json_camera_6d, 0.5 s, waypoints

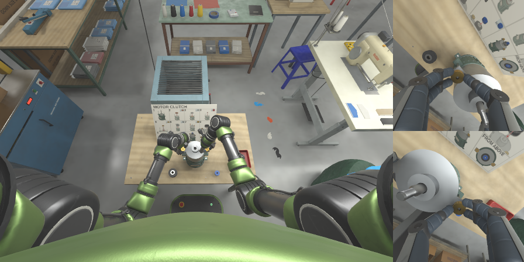R 62 105 938, 0 45 89, 76 -58 29, 16, tips 0 -18 146, 12 15 147, -12 16 147. L -80 103 938, 0 45 89, 68 -65 33, 18, tips 0 17 146, 12 -17 146, -12 -18 147. Base. Head 0 63. Camera 1824, 0 -45 -89
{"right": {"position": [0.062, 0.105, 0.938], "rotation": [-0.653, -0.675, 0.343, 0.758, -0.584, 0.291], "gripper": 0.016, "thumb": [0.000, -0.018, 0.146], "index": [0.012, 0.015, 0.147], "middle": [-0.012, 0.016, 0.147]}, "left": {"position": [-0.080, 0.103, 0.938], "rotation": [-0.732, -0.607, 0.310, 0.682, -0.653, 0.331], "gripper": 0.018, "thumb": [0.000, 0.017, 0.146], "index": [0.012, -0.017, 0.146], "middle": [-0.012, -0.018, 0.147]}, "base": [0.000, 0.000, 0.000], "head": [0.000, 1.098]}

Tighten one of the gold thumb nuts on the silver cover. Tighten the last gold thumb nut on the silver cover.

{"right": {"position": [0.062, 0.103, 0.940], "rotation": [0.413, -0.812, 0.413, 0.911, 0.363, -0.197], "gripper": 0.000, "thumb": [0.000, 0.004, 0.135], "index": [0.012, 0.000, 0.140], "middle": [-0.012, -0.001, 0.139]}, "left": {"position": [-0.080, 0.105, 0.938], "rotation": [0.307, -0.848, 0.432, 0.952, 0.273, -0.141], "gripper": 0.000, "thumb": [0.000, 0.002, 0.140], "index": [0.012, -0.008, 0.144], "middle": [-0.012, -0.006, 0.143]}, "base": [-0.001, 0.000, 0.000], "head": [0.000, 1.098]}
